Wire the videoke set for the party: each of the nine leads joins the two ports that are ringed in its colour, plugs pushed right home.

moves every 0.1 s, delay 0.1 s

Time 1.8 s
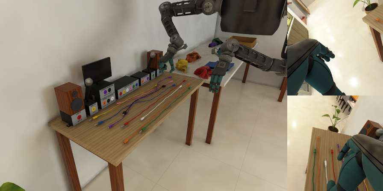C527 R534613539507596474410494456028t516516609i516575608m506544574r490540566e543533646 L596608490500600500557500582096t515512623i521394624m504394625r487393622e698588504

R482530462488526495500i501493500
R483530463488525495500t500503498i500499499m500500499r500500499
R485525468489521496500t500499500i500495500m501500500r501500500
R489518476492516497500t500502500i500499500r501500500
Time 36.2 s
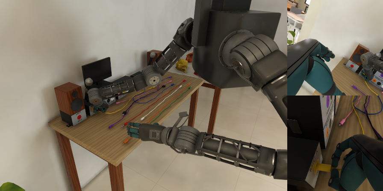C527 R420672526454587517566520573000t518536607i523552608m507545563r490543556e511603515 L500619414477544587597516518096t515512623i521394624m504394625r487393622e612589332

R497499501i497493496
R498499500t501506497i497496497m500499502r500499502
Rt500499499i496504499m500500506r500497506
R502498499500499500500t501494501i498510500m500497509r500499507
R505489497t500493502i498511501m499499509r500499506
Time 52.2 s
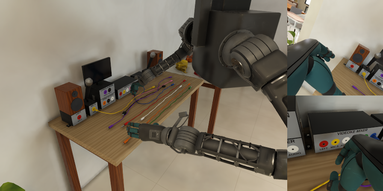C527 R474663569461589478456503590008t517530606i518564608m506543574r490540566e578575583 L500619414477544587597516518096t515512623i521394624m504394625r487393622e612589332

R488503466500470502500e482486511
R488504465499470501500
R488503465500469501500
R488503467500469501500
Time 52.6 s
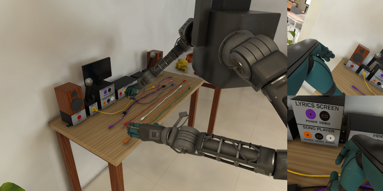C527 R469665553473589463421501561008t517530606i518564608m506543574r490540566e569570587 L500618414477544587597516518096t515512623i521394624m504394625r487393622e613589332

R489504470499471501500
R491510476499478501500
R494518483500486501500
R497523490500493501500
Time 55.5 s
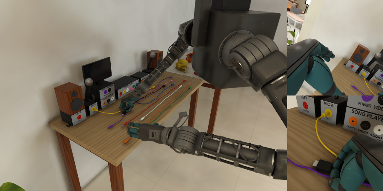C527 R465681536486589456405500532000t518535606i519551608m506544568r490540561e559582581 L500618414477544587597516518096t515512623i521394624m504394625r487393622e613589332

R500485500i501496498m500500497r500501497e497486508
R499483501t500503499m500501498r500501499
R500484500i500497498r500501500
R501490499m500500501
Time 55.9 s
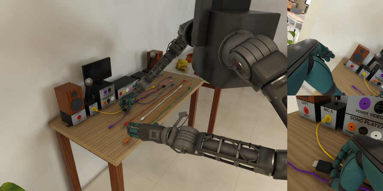C527 R465674536485589456405500532000t518535606i520551608m506544566r490541559e558576585 L500618414477544587597516518096t515512623i521394624m504394625r487393622e613589332

Rr500500501
R499500500
hold
R500498500
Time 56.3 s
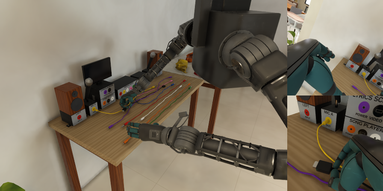C527 R465673536485588456405500532000t518535606i519551608m506544567r490541559e558575585 L500618414477544587597516518096t515512623i521394624m504394625r487393622e613589332

R500489501
R499480501500502500500
R498481502499509500500
R498488503499518499500
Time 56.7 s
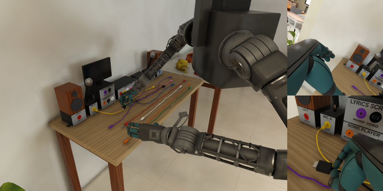C527 R464667537483588456407500537000t518535606i519551608m506544567r490541559e558571587 L500618414477544587597516518096t515512623i521394624m504394625r487393622e613589332

R497494503499525499500e516519491
R495496504499529500500e516528485
R494497505499530500500e515533480
R495498504499530499500t500504498i501496497e512536477
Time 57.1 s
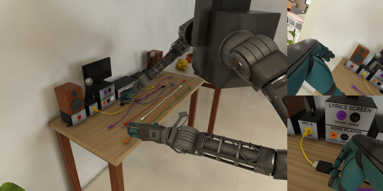C527 R462664539468588464429502571000t518535606i519551608m506544567r490541559e565581581 L500618414477544587597516518096t515512623i521394624m504394625r487393622e612589332

R495499505499530499500i501495497m500500499r500501499e507537474
R494498505499530500500i501496498e502536471
R494498504500530500500i501495497e497534469
R494498504500530499500t500505498m500501499r500500499
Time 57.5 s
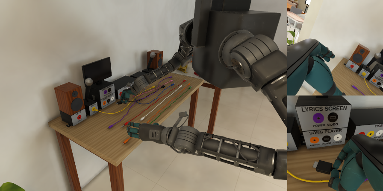C527 R459664542456587480467504594000t518535606i519551608m506544566r490542559e567597570 L500618414477544587597516518096t515512623i521394624m504394625r487393622e612589332

R494498504499530499500t500506497i501494496m500501498r500500498
R494498505499530499500r500501498
R494498505499530499500t501507497i502493496m500500498e478524466
R493498505499530499500r500501499e474520468
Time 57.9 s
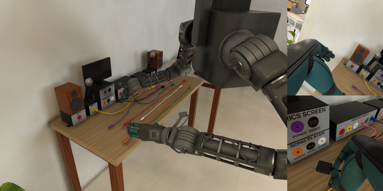C527 R457663544452588499511507599000t517535606i520551608m506545564r490543557e561609555 L500619414477544587597516518096t515512623i521394624m504394625r487393622e612589332

R492498505500530499500t501506497i500494496e472517467
R492500504500529499500i496496497e470513467
R491503505499525500500t502506497i497495497e471508472
R488507508499520500500t502504498i500496498e472504478
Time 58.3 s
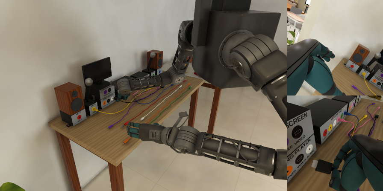C527 R453663547456588517550508586000t516535606i519550608m506544563r490543556e549614541 L500618413477544587597516518096t515512623i521394624m504394625r487393622e612589332

R485514512500512499500m500500502r500499501
R483519513m500500503r500499502
R485519511
R488516509t502505498
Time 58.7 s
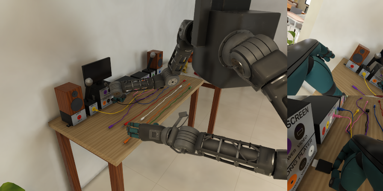C527 R447670552459589521559507581000t516535606i519550608m506544565r490542558e540614537 L500618414477544587597516518096t515512623i521394624m504394625r487393622e612589332

R493509505500500501500t502506498i501495497m500500499
R498503502t501504499i500497498m500500499
Rm500500501
Rt501504498r500499501
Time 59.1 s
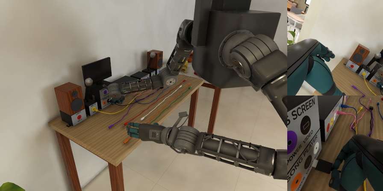C527 R445672553459589521559508580000t516535607i519550608m506544565r490542558e538614536 L500619414477544587597516518096t515512623i521394624m504394625r487393622e612589332

Ri501496498
R499500500498500500500
R498501502491502499500
R497501504485503498500
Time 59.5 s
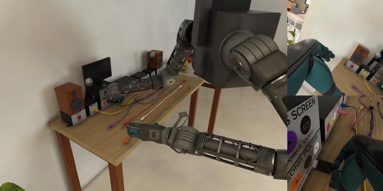C527 R445673553459590517560512579000t516535607i520550608m506544566r490541559e538614536 L500619413477544587597516518096t515512623i521394624m504394625r487393622e612589332

R496501504483503498500
R496502503485502499500
R498502502491501500500
hold
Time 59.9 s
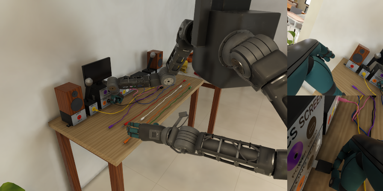C527 R443673554462592500562526573000t516535607i520550608m506544566r490541559e536613536 L500618414477544587597516518096t515512623i521394624m504394625r487393622e612589332

hold
hold
R499502502
R498504504
R496503504
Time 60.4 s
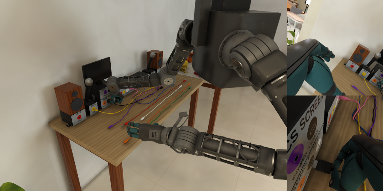C527 R443674554461592499562527573000t516535607i520550608m506544566r490541559e536613537 L500618414477544587597516518096t515512623i521394624m504394625r487393622e612589332

R495501504
hold
R497499502t502505498
Ri501495497m500500499
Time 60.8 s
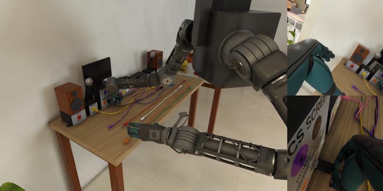C527 R442675555462592499563527573000t516535607i520551608m506544566r490541559e535612536 L500619413477544587597516518096t515512623i521394624m504394625r487393622e612589332

Rt502506497i501494496m500500498r500501499
R498498501t502507497i501493496m500500497r500501498
R502498499t502508496i500493495
R505498496498500501500r500501498
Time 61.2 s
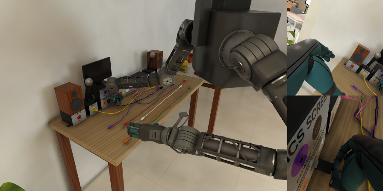C527 R442675555462592499562527573000t516535607i521550608m506544564r490542558e535613536 L500619413477544587597516518096t515512623i521394624m504394625r487393622e612589332

R503499496493500504500m500501499e511502505
R500499497489500507500t502506497i497495496
R500499500492500505500t502504498i496497498
R500499500497500502500t502503498m500499502r500499501
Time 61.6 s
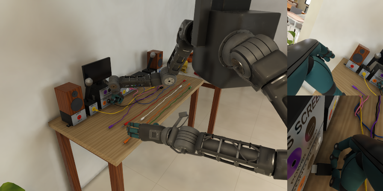C527 R443674554456589490561538570000t516536607i523550608m506545563r490543556e540613538 L500619414477544587597516518096t515512623i521394624m504394625r487393622e612589332

Rr500499502
Rm500499503
Rr500499502
hold
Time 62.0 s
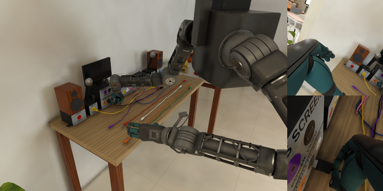C527 R443674553455589489560539569000t516535607i520550608m506544565r490542558e540614538 L500618414477544587597516518096t515512623i521394624m504394625r487393622e612589332

R499502501
R498503503
R496502504
R495501504
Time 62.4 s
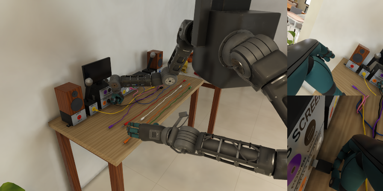C527 R442675554455589489560539570000t516535607i520550608m506544566r490541559e539613538 L500618414477544587597516518096t515512623i521394624m504394625r487393622e612589332

R496500503
Rt502505498
Rt502506498i500495497r500501499
Rt502506497i501494496m500500499
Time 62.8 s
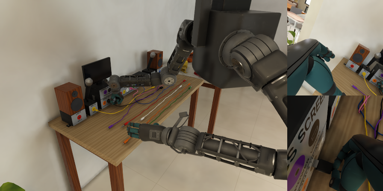C527 R442676555455589489560539570000t516535607i520550608m506544566r490541559e538613538 L500619413477544587597516518096t515512623i521394624m504394625r487393622e612589332

Rt502508496i501493495m500501498r500501498
R497496503499502500500t503509495i502492494
R495494504499504499500m500501498r500501498
R493491504499506499500
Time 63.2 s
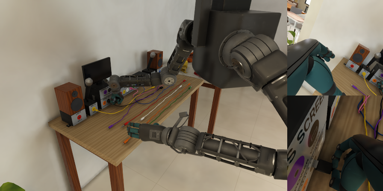C527 R442675555456589489562539568000t515536606i521550608m506545564r490543557e537613538 L500619413477544587597516518096t515512623i521394624m504394625r487393622e612589332

R494491504499506498500t504509496
R494491506499506498500
R493491507499505499500
R493493506
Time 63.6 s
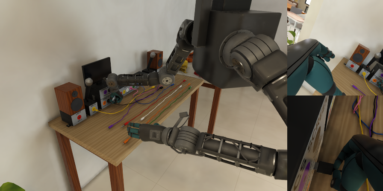C527 R441673555458590491569538562000t514536606i519551608m507545563r490543556e534612537 L500619413477544587597516518096t515512623i521394624m504394625r487393622e612589332

R493495505
hold
hold
R491494507
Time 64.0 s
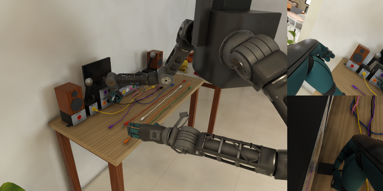C527 R441673555458590491569538561000t513536606i519551608m507545563r490543556e533612537 L500619413477544587597516518096t515512623i521394624m504394625r487393622e612589332

R487492509
R484490512
R484490513
R484489514501501502500
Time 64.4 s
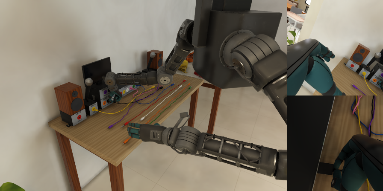C527 R440672556459591490570538561000t513537606i519552608m507545563r490543556e531611537 L501619413477544587597515518096t515512623i521394624m504394625r487393622e612589332

R486490513
R492495506
R498500500
R499501499
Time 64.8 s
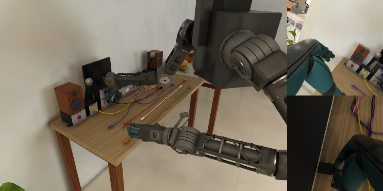C527 R440672556458590491570539561000t513537607i519552608m507545563r490543556e533612536 L500619413477544587597516518096t515512623i521394624m504394625r487393622e612589332

R499501499
hold
hold
R500499500i502491495
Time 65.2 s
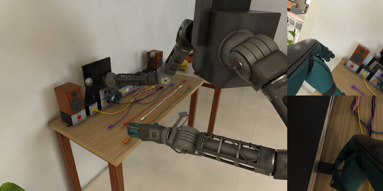C527 R440672555457590491569539561000t514536607i519551608m507545563r490543556e533612536 L500619414477544587597516518096t515512623i521394624m504394625r487393622e612589332

R500499499t504505497i501496497m500500502r500499502
R501500499t503499499i499505499m500500504r500497506
R502498498t503495500i499512500m500499506r500499507
R505489496t502494500i498513500m500499508r500499506
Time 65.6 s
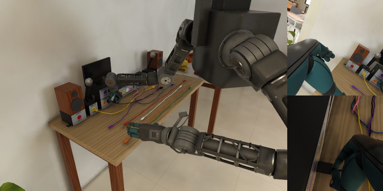C527 R440672555457590491569539561000t517535606i519556607m507545567r490541561e533612536 L500618414477544587597516518096t515512623i521394624m504394625r487393622e612589332

R508479494i499509501r500499505
R515473490t500498500i499503500m500499504e516504505
R522474486500498500500m500500502
R524484486503488502500
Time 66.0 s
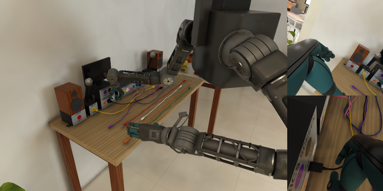C527 R447662551457590491569539561008t517530606i518564608m507544573r490540566e540614537 L500618414477544587597516518096t515512623i521394624m504394625r487393622e612589332

R523496486505478504500
R525502486507472505500
R528503485507471505500e549493524
R530504483507471505500e549488526
